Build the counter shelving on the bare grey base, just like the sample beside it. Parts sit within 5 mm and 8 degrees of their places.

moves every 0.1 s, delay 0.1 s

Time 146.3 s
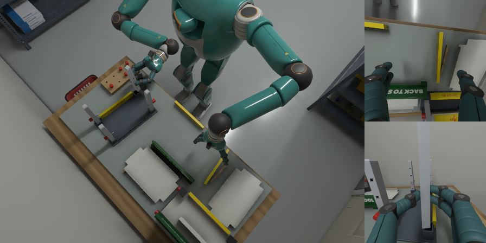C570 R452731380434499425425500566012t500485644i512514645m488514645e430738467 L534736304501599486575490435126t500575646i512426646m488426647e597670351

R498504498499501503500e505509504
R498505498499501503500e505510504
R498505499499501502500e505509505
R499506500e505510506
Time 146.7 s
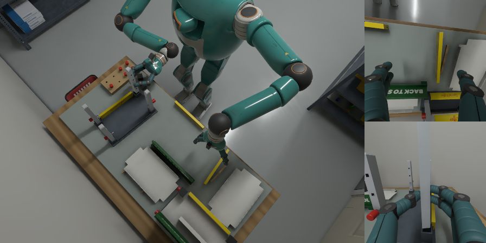C570 R451733379433495426426497567012t500485644i512514645m488514645e432742469 L534736304501599486575490435126t500575646i512426646m488426647e596670351

R500504500e505509506
R500506500e505510506
R500505500e505509506
R500505500e505509506
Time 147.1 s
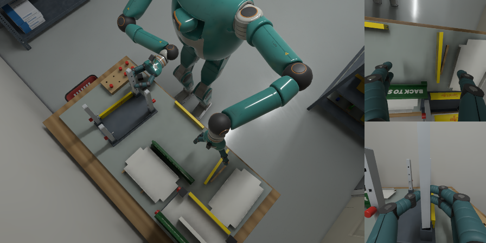C570 R451735379432495427427497568012t500485644i512514645m488514645e434746472 L534736304501599486575490435126t500575646i512426646m488426647e596670351

R501505500e506509506
R500507500e506510506
R500500499e498497498
hold
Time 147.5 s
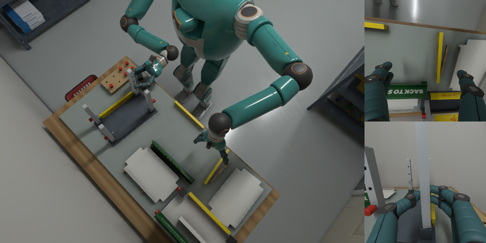C570 R451736379432494427427498568012t500485644i512514645m488514645e436748473 L534736304501599486575490435126t500575646i512426646m488426647e596670351

hold
hold
hold
L500499500
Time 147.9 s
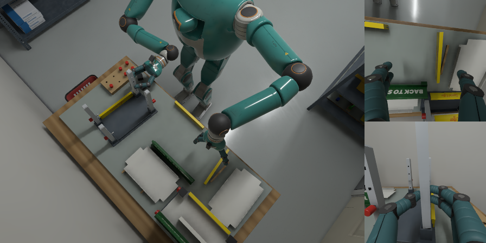C570 R451735379432495426426497568012t500485644i512514645m488514645e435747472 L534736304501599486575490435126t500575646i512426646m488426647e596670351

R499501500
R500503500e503506504
R500506500e506510506
R500508500e507510507
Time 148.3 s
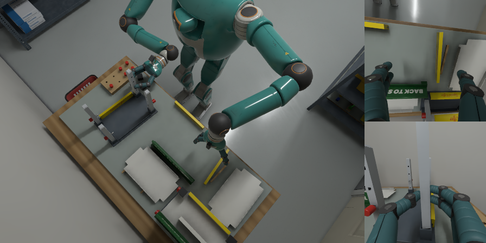C570 R451735379432494427427498568012t500485644i512514645m488514645e436749473 L534736304501599486575490435126t500575646i512426646m488426647e596670351

R500510500e507510508
R500500500e498498498
hold
R499500499500500500500t500522488i500484493
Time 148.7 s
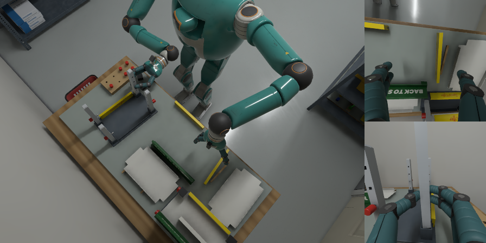C570 R451736379432495427427497568012t500485644i512514645m488514645e437749473 L534737304501599486575490435126t500575646i512426646m488426647e596670351

hold
hold
hold
R500502500
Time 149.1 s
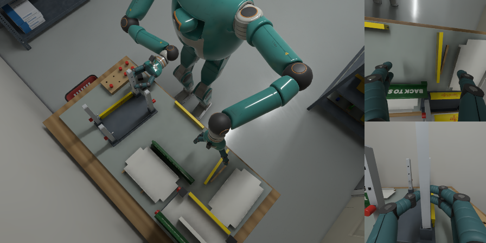C570 R451735379432494427427498568011t500485644i512514645m488514645e437749473 L534736304501599486575490435126t500575646i512426646m488426647e597670351

R500504500e504505505
R500506500e506509507
R500508500e507510507
R500511500e506510507
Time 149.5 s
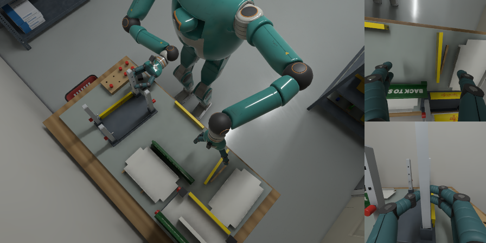C570 R451736379432493427427498568011t500485644i512514645m488514645e439752475 L534736304501599486575490435126t500575646i512426646m488426647e596669351

R499500499501500500500e499498499
R499500500
hold
hold
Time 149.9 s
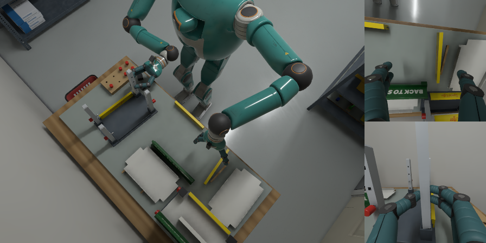C570 R451736379432494427427498568011t500485644i512514645m488514645e438751475 L534736304501599486575490435126t500575646i512426646m488426647e596669351

hold
hold
hold
R500502500
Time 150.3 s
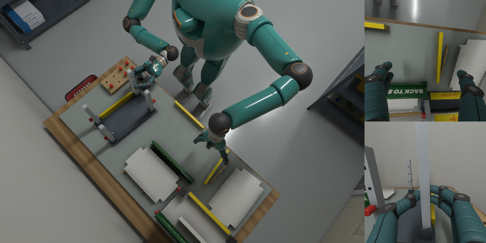C570 R451736379432494427427498568011t500485644i512514645m488514645e438751475 L534736304501599486575490435126t500575646i512426646m488426647e597669351

R500504500501499499500e504506504
R500507500e506509507
R500509500e507509507
R500511500e508509507
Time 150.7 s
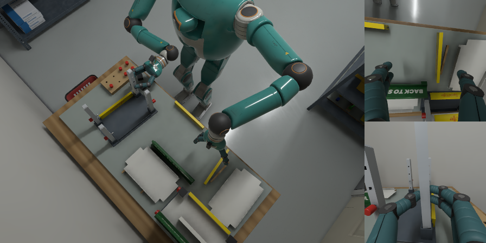C570 R451736379433494426426498568011t500485644i512514645m488514645e440754476 L534736304501599485575490435126t500575646i512426646m488426647e597669351

R500513500e508510508
R499500499501500500500e498498499
hold
hold
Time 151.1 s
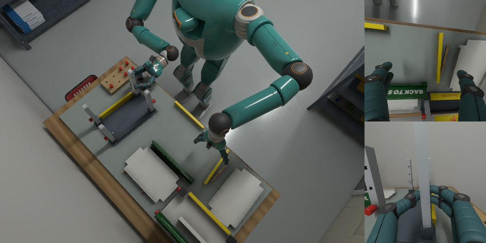C570 R451736379433494426426498568011t500485644i512514645m488514645e441754477 L534736304501599486575490435126t500575646i512426646m488426647e596669351

hold
R500501501
hold
hold
